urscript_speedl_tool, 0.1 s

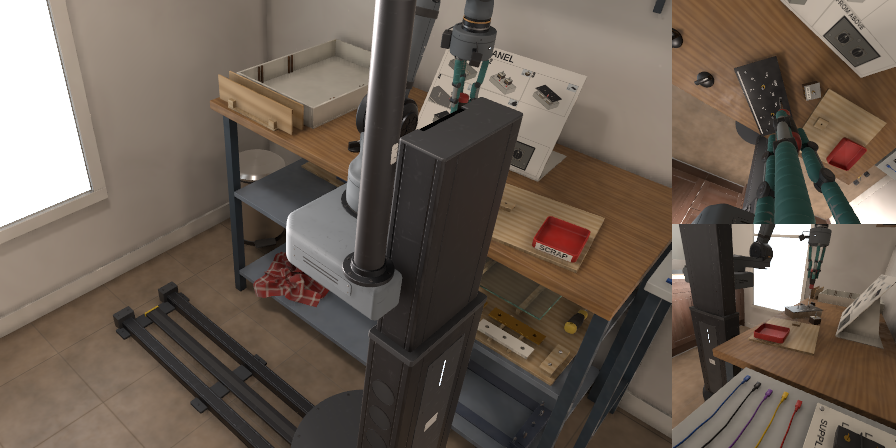R 342 659 1380, 0 100 0, 79 0 61, 31. Base. Camera 1745, 3 60 80, 100 -5 0

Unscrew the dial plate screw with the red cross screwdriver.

speedl(in_tool([0.002, 0.001, 0.004, 0.03, -0.02, 2.04]), a=5)
rq_move(253)
set_base([0.000, 0.000, 0.00])
